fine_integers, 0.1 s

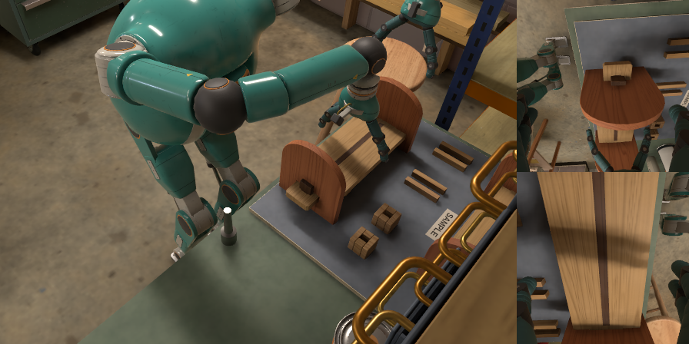R 483 80 969, 0 8 -100, -100 -4 0, 126, tips 0 -82 141, 12 81 142, -12 81 142. L 441 287 1061, 2 -31 -95, 100 -7 4, 126, tips 0 82 141, 12 -81 143, -12 -81 143. Base. Camera 881 -626 1767, -45 46 -76, 70 71 2
48291,7966,96941,-22205,21333,878,12610,0,-8249,14129,1151,8105,14236,-1151,8104,14242,44085,28746,106138,21089,19613,-2959,12610,0,8217,14120,1151,-8051,14252,-1151,-8082,14283,0,0,0

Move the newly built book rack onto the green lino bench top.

48334,7929,96631,-22203,21336,881,12610,0,-8238,14135,1151,8155,14229,-1151,8142,14224,44092,28749,106129,21087,19614,-2960,12610,0,8208,14201,1151,-8089,14234,-1151,-8120,14265,9,-16,0
